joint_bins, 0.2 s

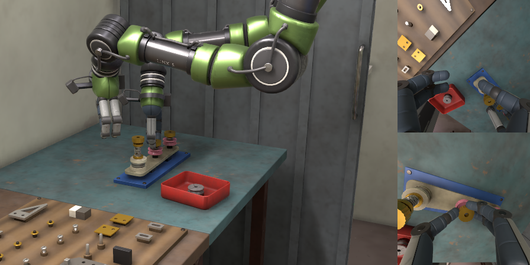R joints -19 25 57 30 -85 82, 570 -23 76, 7 -16 -98, 39 -91 17, 16, tips 0 -15 143, 12 12 145, -12 22 147. L joints 2 10 89 31 -74 128, 580 183 153, 0 0 -100, 67 -75 0, 46, tips 0 32 130, 12 -31 131, -12 -31 131. Torso joints 829. Base. Camera -99 1277 560, 37 -88 -30, -92 -39 2

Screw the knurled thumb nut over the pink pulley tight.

128 128 129 128 128 129 1 128 128 127 128 128 128 128 128 128 128 128 129 128 128 128 93 128 128 128 128 128 128 128 128 128 128 128 128 128
